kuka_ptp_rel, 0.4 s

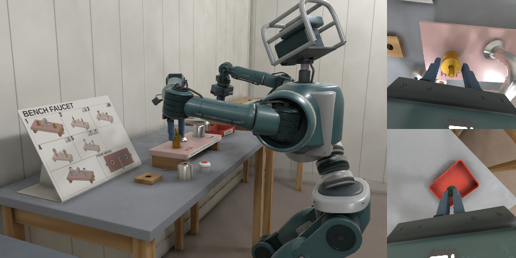R joints 108 64 -96 69 -96 91 -140, 534 -524 146, 22 -15 -97, -59 -81 -1, 9. L joints 100 21 -87 85 -81 97 -124, 485 60 114, 0 0 -100, -16 -99 0, 50. Torso joints 256. Base. Camera -166 1305 434, 41 -89 -20, -91 -42 0

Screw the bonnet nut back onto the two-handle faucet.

R: GRIP(0.4)
L: PTP_REL {A1 1.37, A2 0.19, A3 -1.94, A4 0.24, A5 1.29, A6 -1.37, A7 47.40}
